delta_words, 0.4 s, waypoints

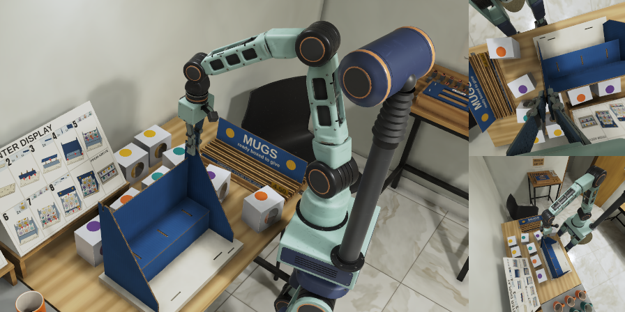R -30 1103 1346, -1 100 -1, -60 -1 -80, 7. Base. Camera 1388, 6 64 77, 100 -9 0

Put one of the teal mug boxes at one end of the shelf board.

R up 5 tipaway 0 open 11
